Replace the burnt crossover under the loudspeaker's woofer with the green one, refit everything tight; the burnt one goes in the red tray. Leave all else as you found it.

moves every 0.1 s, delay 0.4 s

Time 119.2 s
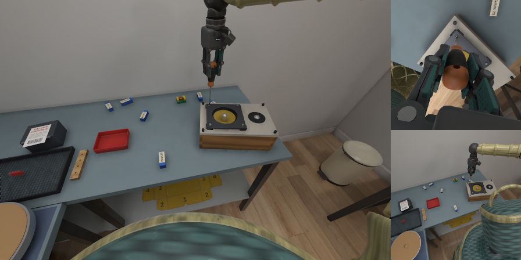C546 R517567399500600501587500549030e608498322 E503546

R501503500499446501500
R501503500499447501500e507522510
R500503500500447500500
R500503500500447500500e505520509
R500503501499447501500
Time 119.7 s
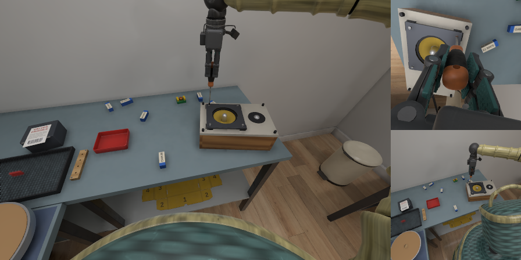C546 R517567399500600500504500600030e614509327 E503546

R501503501499447501500e504520509
R500503500499447500500
R500503500500447500500e503518507
R500503500500446500500
R500501500499459500500e501513506
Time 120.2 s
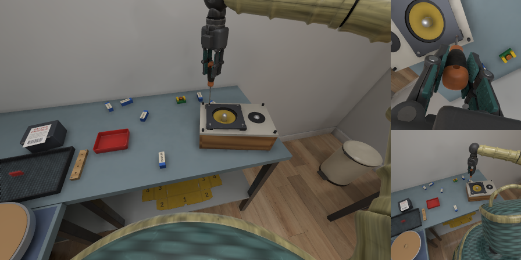C546 R517567399500600500419500558030e616519332 E503546

R500497500499480500500
R500495499
hold
hold
hold
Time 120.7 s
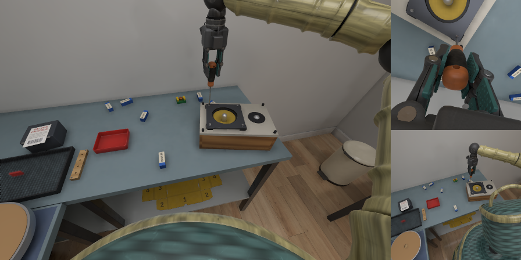C546 R517568399500600500402500478030e617527335 E503546

hold
hold
R500499500500522500500
R500499500500544500500e499487494
R500499499501551499500e499487494
R500500499500552499500
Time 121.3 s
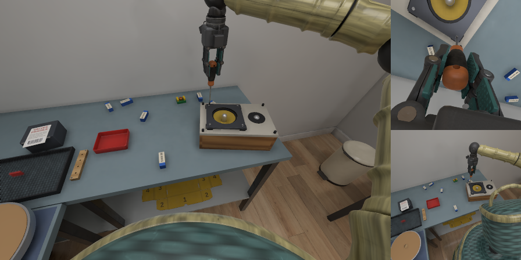C546 R517567399500600500403500476030e617527335 E503546

R500499500500553500500e497484493
R499499500500553500500
R500499500500552499500e496485493
R499499500500552499500
R500500500500553500500e496484493
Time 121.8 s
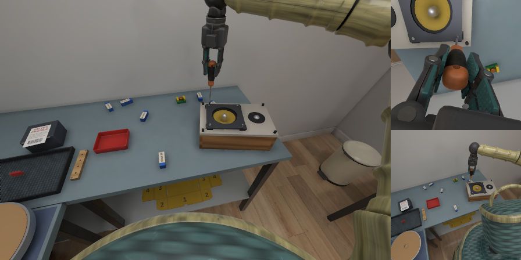C546 R517567399500600500416500554030e616519332 E503546

R500499500501553500500
R500499500500552499500e494482492
R499499499500552499500
R499500500500553500500e492482491
R500499500500553500500
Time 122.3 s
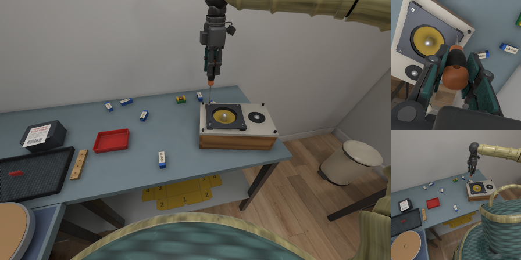C546 R517566399500600500489500599030e614511328 E503546

R501499500500552500500e490481490
R500498500500552499500e490481490
R499499499500552499500
R499499500500553499500e486478488
R500499500500552499500
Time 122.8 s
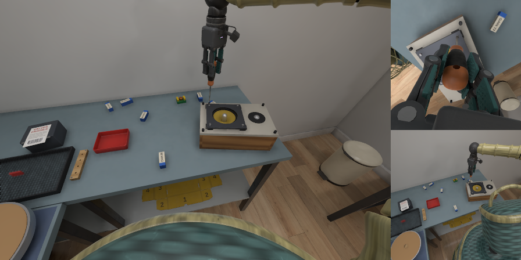C546 R517566399500600500583500556030e609499322 E503546

R500500500500552500500e484479487
R500499499501553500500e483479487
R500499499500553499500
R500499500500552499500e477477486
R499500500500548499500
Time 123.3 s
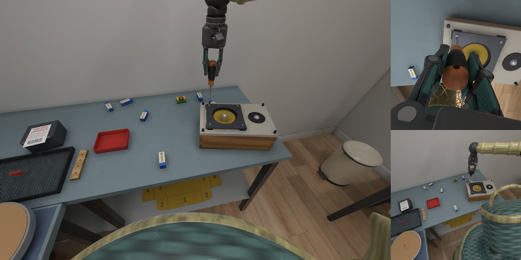C546 R517566399500600500596500471030e603490317 E503546

R500503500500530500500
R500506500501511500500e497498499
R501505500
R501503500
hold
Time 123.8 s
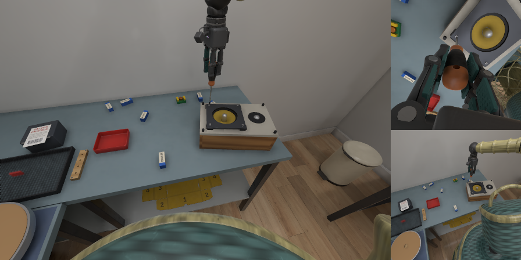C546 R517567399500600500530500405030e591478310 E503546

hold
R500503501500478499500
R499503501500456500500e519519514
R500503501500447500500
R500503501500446501500e525525515
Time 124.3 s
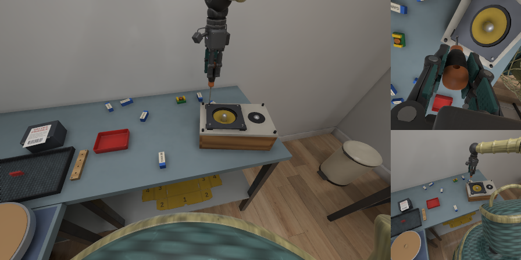C546 R517568399500600500521500402030e591477310 E503546

R499503500500446501500
R500503500500447501500e521526515
R500503500500446501500
R500503500499446501500e519526514
R500503500499446501500
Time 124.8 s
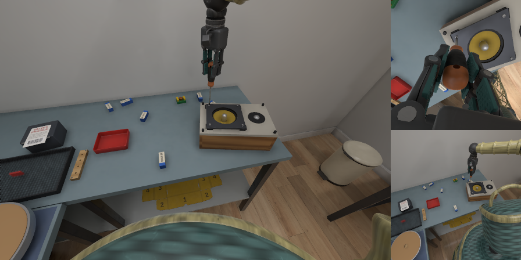C546 R517568399501600500580500439030e599485315 E503546

R500503500499446501500e515525512
R500503500500446501500
R500503500499447501500e512524511
R500503500499447501500
R500503500500446501500e510523511
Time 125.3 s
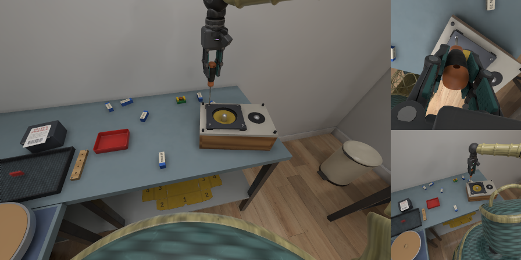C546 R517568399501600501594499533030e608497322 E503546

R501503500500446501500
R501503500499446501500e508523510
R500503501500446500500
R500503500500446500500e505521510
R500503500500446500500
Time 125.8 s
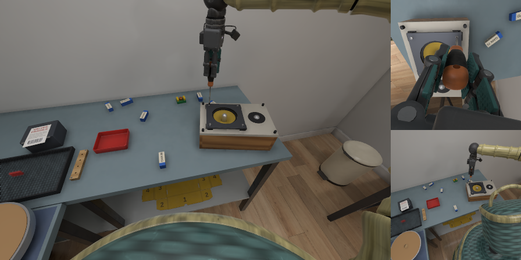C546 R517567399500600501515499599030e614510328 E503546

R501503501500446501500e505520508
R500503501499446501500
R500503501500446501500e503519508
R500503500500446500500
R500503500500450501500e503517507
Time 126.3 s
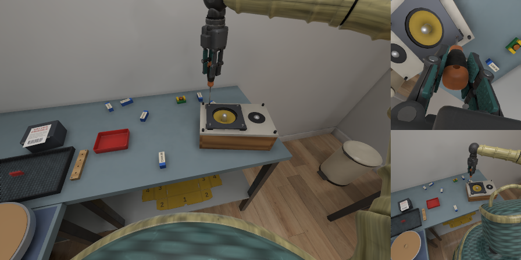C546 R517567399500600500432500574030e616518331 E503546

R500499500500468501500
R500496500500492500500
R500495499500519500500e499494498
R499496499500541500500e499489495
R499499500500551500500e498486494
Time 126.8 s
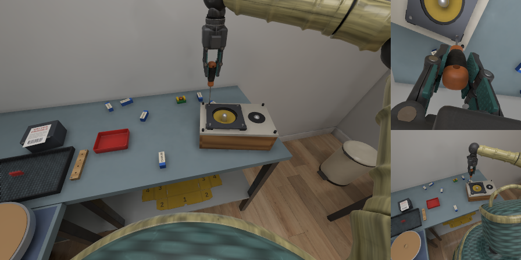C546 R517567399500600500402500480030e617527335 E503546

R500500500500552499500
R500499500500552499500e497484493
R499499499500553500500
R500500500500553500500e497485493
R500499500500552499500
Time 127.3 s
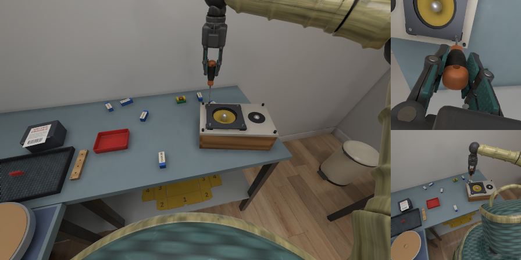C546 R517566399500600500407500536030e616520332 E503546

R500499500500552499500e495483493
R499498500501552499500
R500500500500553500500e494483492
R500499500500552500500e494484492
R500499501500552499500
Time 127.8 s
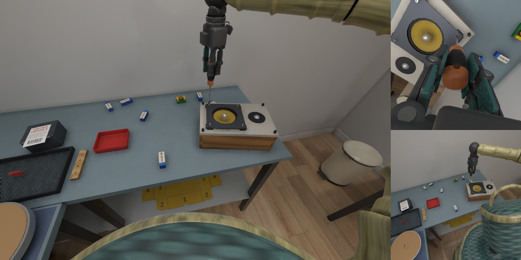C546 R517566399500600500469500595030e614513329 E503546

R500499500500553499500e490480490
R499499499500553500500
R500499499500553500500e490480489
R500499500500552499500
R500500500500552499500e486479489
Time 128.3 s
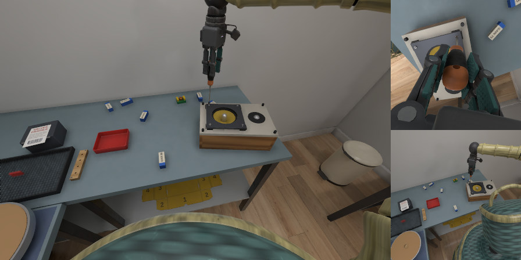C546 R517566400500600500562500578030e610503325 E503546

R499499499501553499500e486480489
R500499500501553500500
R501499500500552500500e481478487
R500499499500552500500
R499499499500552499500e477478486
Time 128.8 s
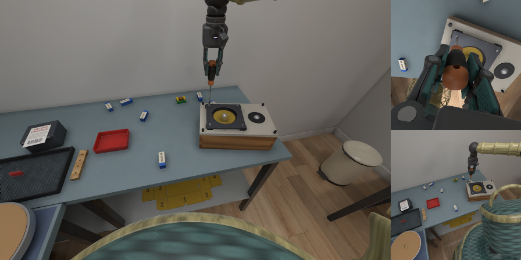C546 R517566400500600500600500491030e604492319 E503546

R500499500500549499500
R500503500500531500500
R500507500500511500500e496498499
Re502502502
R500503500
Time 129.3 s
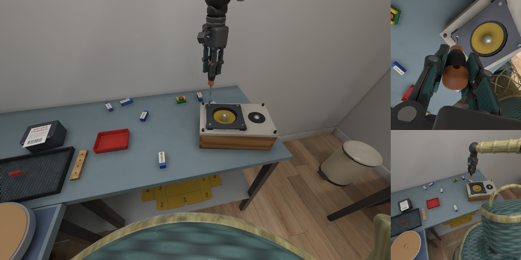C546 R517566399500600500538500408030e591478310 E503546

hold
hold
R500503500500478500500
R501503500500456500500e523520513
R501503501500447501500
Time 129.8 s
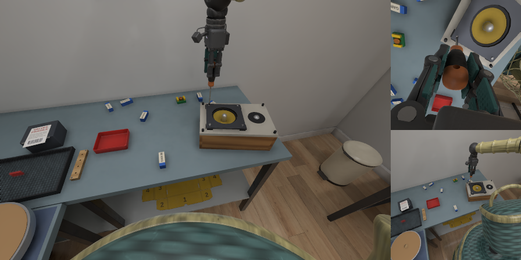C546 R517567399500600500521500402030e590477310 E503546

R501503501500446501500e526526515
R500503500500446501500
R499503500500446501500e520525514
R500503500500446501500
R500503500499447501500e518525514
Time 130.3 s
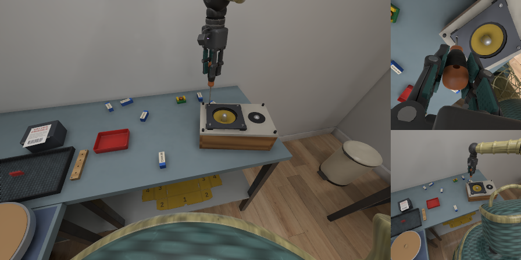C546 R517567399501600500566500425030e597483314 E503546

R500503500499446501500
R500503500499446501500e515525513
R500503499500446501500
R501503499499446501500e512524511
R500503500499446500500e511525512
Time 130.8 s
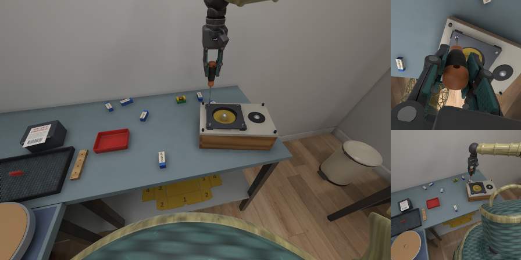C546 R517567399501600501599499513030e606495320 E503546

R500503500499446500500
R501503500499447500500e508522510
R501503500500446501500
R501503501499446501500e506521510
R500503501499447500500
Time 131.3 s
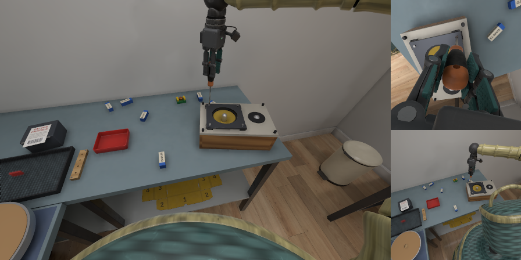C546 R517567399500600501543499590030e612506326 E503546

R500503500500446500500e505520509
R500503500500446500500
R501503501500446501500e505520508
R500503501499446501500
R500503501500447500500e504519507
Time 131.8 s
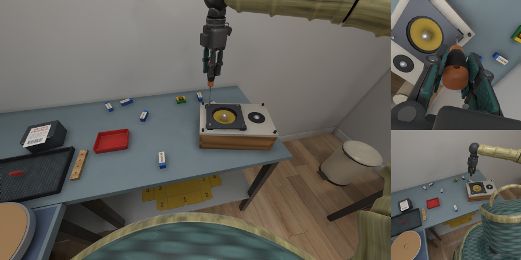C546 R517567399500600500448500586030e615516330 E503546

R500503500500450500500
R500499500500468501500
R501496500500492500500
R500495499500519500500e499495498
R499496499500541499500e499490496
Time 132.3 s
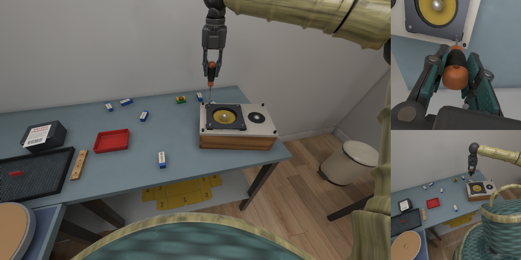C546 R517567399501600500400501494030e617526335 E503546

R499499500500550499500e498487495
R500500500500552500500
R500499500500553500500e498484492
R500498500500553500500
R499499500500552499500e496484493
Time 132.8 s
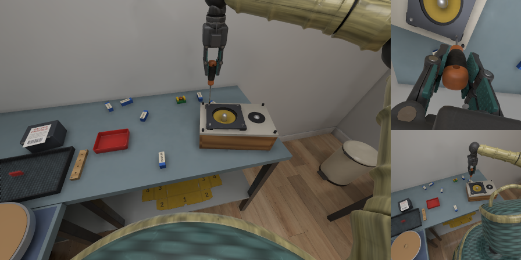C546 R517566399500600500401500517030e616523334 E503546

R499499500501552499500
R500500500501553499500e496484492
R500499499500553500500
R500500500500553500500e494483492
R499499500500553500500
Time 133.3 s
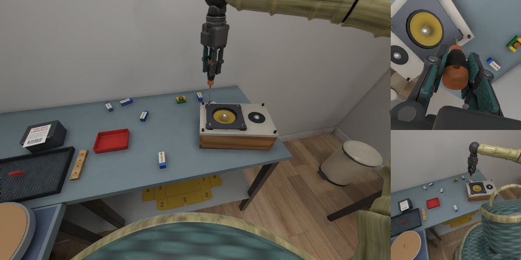C546 R517566399500600500460500592030e614513329 E503546

R499499500500552500500e492481491
R500499500500552500500
R501499500500553499500e490481490
R500499499500553499500
R499499499500552500500e488479489
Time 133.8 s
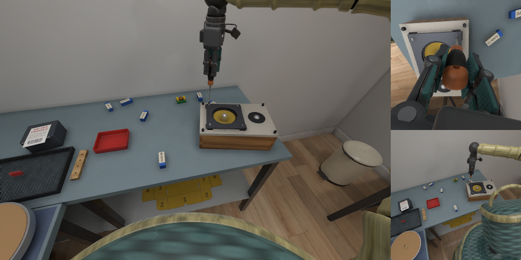C546 R517566399500600500546500589030e612505326 E503546

R500499500500552500500e487479489
R501499500500552499500e485479489
R500499500500553499500
R499499499500553499500e481478487
R499499499501552499500
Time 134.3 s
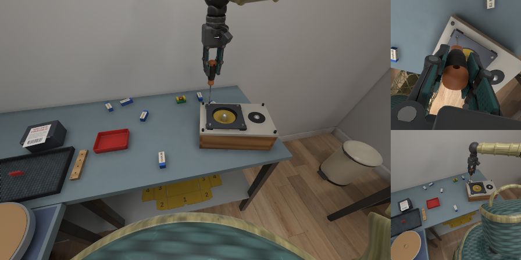C546 R517566399500600500600500501030e605492319 E503546

R500500500501552500500e478479486
R500500500500549500500
R500503500500531500500e486489493
R500506500
hold
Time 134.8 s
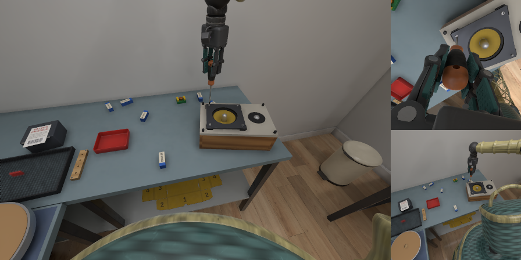C546 R517566399500600500555500417030e594480311 E503546

R501503500500500500500
hold
hold
R500503500500477499500e510510507
R500503500500455500500
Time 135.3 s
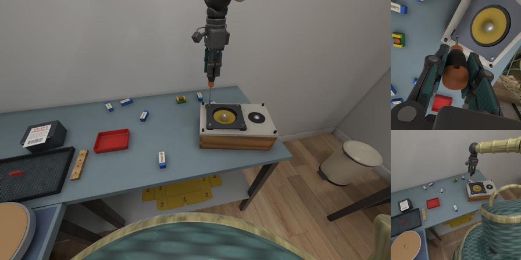C546 R517567399499600500521500402030e590477310 E503546

R501503501500448500500e525524516
R500503500500447501500
R500503500500446501500e523525515
R499503500500446501500
R500503500499446501500e519526515
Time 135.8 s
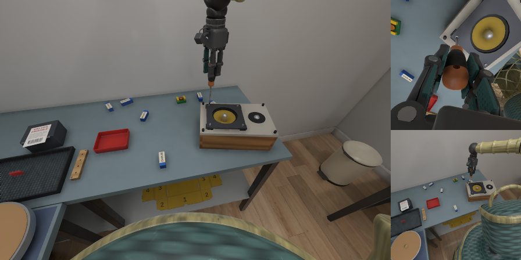C546 R517567399500600500558500419030e597483314 E503546

R500503500499446501500
R500503500499446501500e517526513
R500503499499446501500
R501503500499446501500e514525512
R501503500499446500500
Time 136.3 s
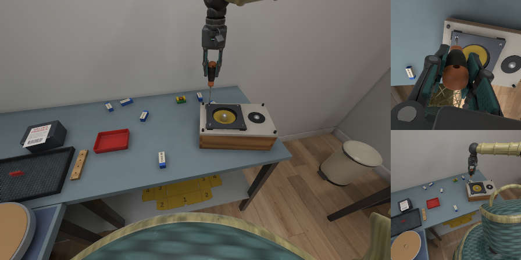C546 R517567399501600501600499494030e605492319 E503546

R501503500499447500500e510523511
R500503500500446500500
R501503500499446500500e508522510
R501503500499446500500
R501503500500446500500e506521510
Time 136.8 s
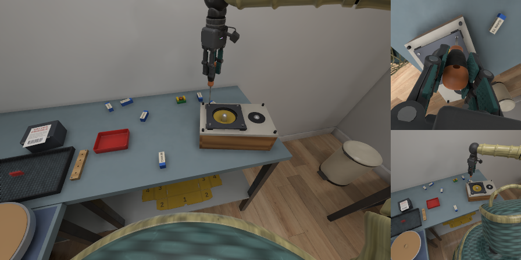C546 R517567399500600501560500580030e611504325 E503546

R500503500500447500500
R500503501499447500500e505520509
R500503501499446500500
R501503501499446501500e505520508
R501503500500447501500
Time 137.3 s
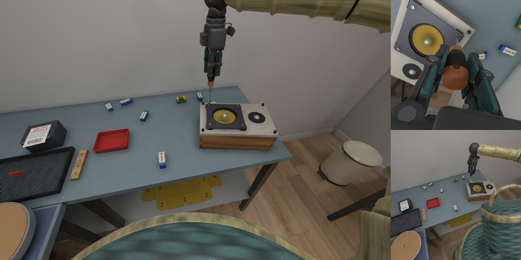C546 R517567399500600501457500590030e616516330 E503546

R500503500500446501500e503519507
R500503500500450500500
R500499500499468500500
R500496500499491500500
R500495499500519500500e499496499
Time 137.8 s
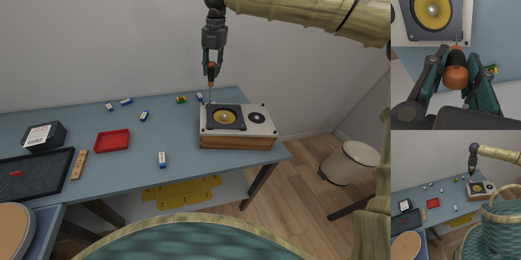C546 R517567399500600500403500524030e617523333 E503546

R500496499500541499500e499490496
R500499500500551499500e498486495
R499500500500552500500
R499499500500552500500e497484493
R500499499500552500500e497486493
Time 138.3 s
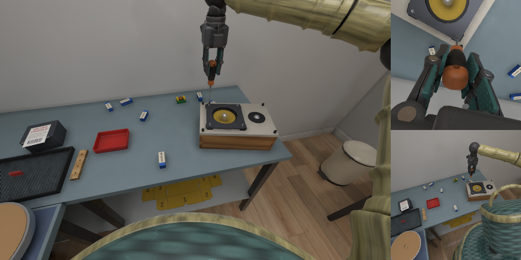C546 R517566399500600500400500498030e617524334 E503546

R500499500500553499500
R500499500500553499500e496483492
R500499500501553499500
R500500500501552500500e496483492
R500499499500552500500
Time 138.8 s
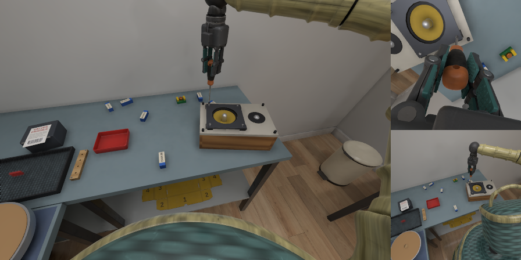C546 R517566399500600500435500576030e616517331 E503546

R499499499500553500500e493482492
R499499500500553499500
R500499500500552499500e491482491
R500499500500553500500
R500499500500553500500e489480489
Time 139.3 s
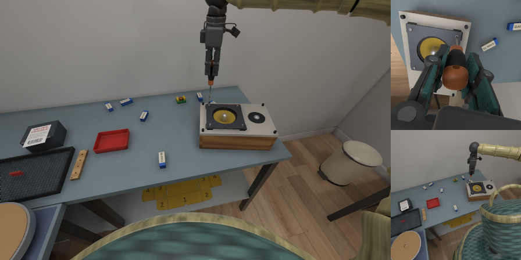C546 R517566399500600500537500593030e612505325 E503546

R499499500500553500500
R499499500500552499500e487479489
R500499499500552499500
R501500500500553500500e484478487
R500499500500552500500e483479487
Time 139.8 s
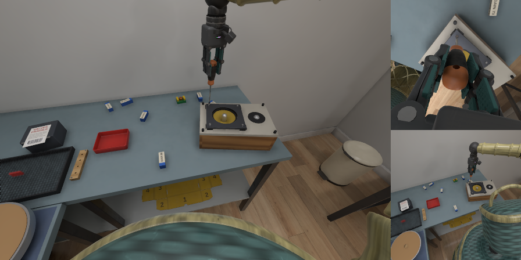C546 R517566399500600500598500519030e606494320 E503546

R500499500500552499500e480479487
R499499500500552499500
R499500499500549499500e477480486
R500503499501530499500
R501507500501511500500
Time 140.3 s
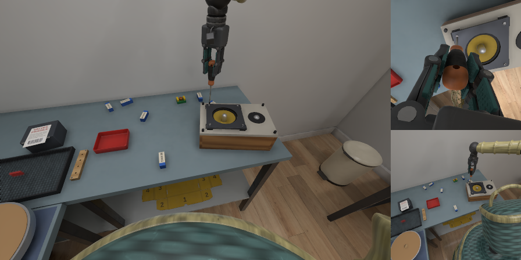C546 R517566399500600500577500436030e599485315 E503546

R501505500500502500500
hold
hold
R499503500500477499500e511510508
R500503500500455500500
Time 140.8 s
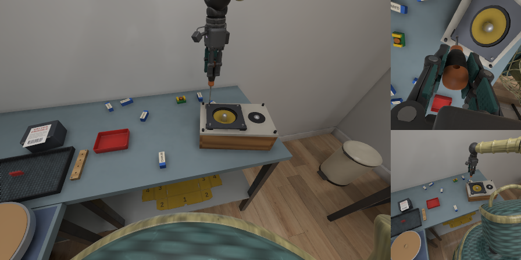C546 R517567399500600500521500402030e590477310 E503546

R501503501499447501500e526524515
R501503501499447501500e525526516
R499503500500446500500
R499503500500446501500e520525514
R500503500499446501500e521527514
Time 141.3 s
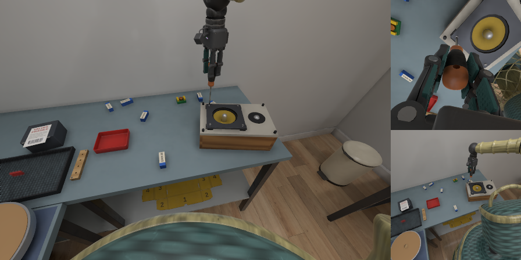C546 R517567399501600500558500419030e597483314 E503546

R501503500499446501500
R501503500499446501500e517525513
R500503499499446500500
R500503500499447500500e513525512
R500503500499447500500
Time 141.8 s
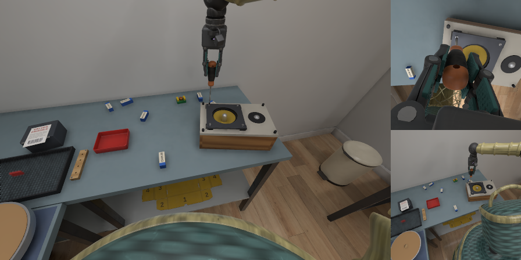C546 R517567399501600501600499504030e606495320 E503546

R501503500499446501500e510523511
R501503500499446501500e511524511
R501503500499446500500
R501503500499446500500e507521510
R500503500500446500500
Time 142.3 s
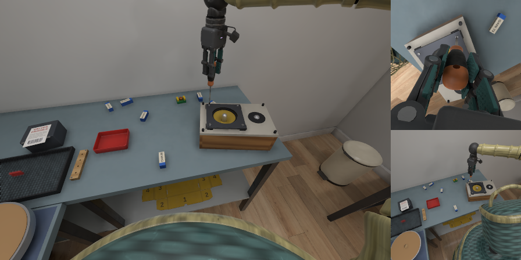C546 R517567399500600501560499580030e611504325 E503546

R500503500500446500500e505520509
R501503501499446500500
R501503501499446501500e505520508
R501503500500446501500e505521508
R500503500500447500500
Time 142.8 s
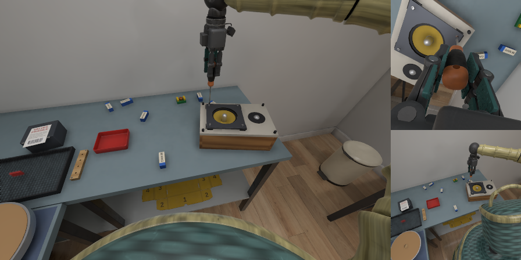C546 R517567399500600500466500594030e615514330 E503546

R500503501500447500500e502517508
R500503501499450500500
R500499500499468500500
R500496499500491500500
R500495499500519500500e500496498
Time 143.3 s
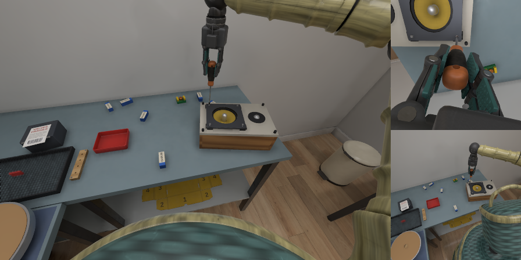C546 R517567399500600500401500514030e617524334 E503546

R500496499500541500500e499491496
R500499500500551499500e498487494
R500500500500553499500
R499499500500552500500e498484493
R499499499500553500500
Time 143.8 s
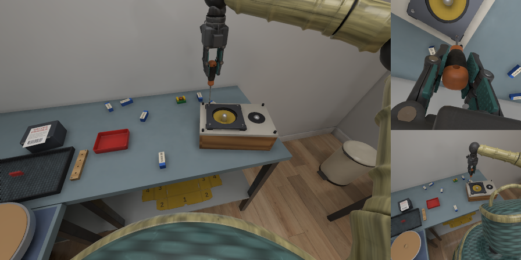C546 R517566399500600500401500489030e617525335 E503546

R500500500500553499500e497484493
R500499500500552499500
R500499500500552500500e496484492
R500498500501553500500e496484491
R500499500500553499500
